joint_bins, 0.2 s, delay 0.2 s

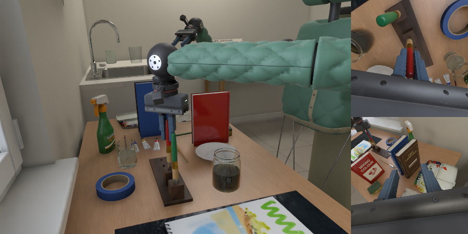R joints -14 71 50 132 100 -64 -1, 558 -469 373, 74 52 -43, 58 -82 1, 45. L joints 99 37 -95 90 -83 90 -83, 860 161 161, 0 0 -100, 70 -72 0, 13. Torso joints 494. Base. Camera 1076 780 439, -34 -88 -32, -93 38 -4

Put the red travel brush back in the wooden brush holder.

128 128 128 128 128 128 128 104 127 128 128 129 127 127 128 0 128 128 128 128
